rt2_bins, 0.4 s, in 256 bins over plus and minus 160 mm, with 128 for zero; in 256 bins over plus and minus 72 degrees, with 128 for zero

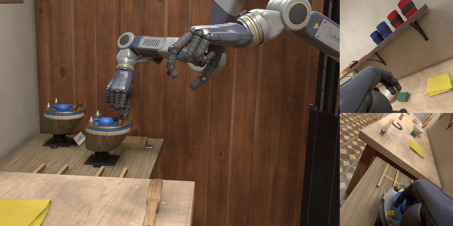R 370 -430 147, 0 0 -100, 60 80 0, 13, tips 16 27 124, 15 67 125, 7 44 74, -10 40 66, -21 40 59. L 453 168 361, 50 -7 -87, -86 7 -50, 36, tips 15 -21 125, 24 -72 125, 6 -72 125, -10 -40 66, -21 -39 59. Base. Camera 847 976 501, -40 -89 -23, -91 41 2

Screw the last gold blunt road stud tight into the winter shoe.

0 127 127 128 128 128 188 221 128 128 128 128 128 128 128 128 128 128 128 128 128 128 128 128 128 128 128 128 128 160 128 128 128 128 128 128 128 128 128 128 128 128 128 128 128 128 128 128
